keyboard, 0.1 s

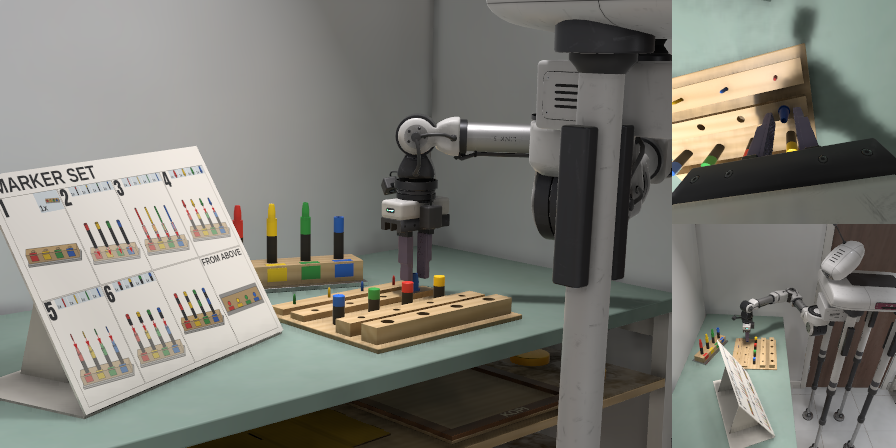R 130 381 1766, 0 100 -1, 76 1 65, 27. Base. Camera 429, 0 17 99, 100 -1 0

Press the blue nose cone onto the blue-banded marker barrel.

> f3 s1
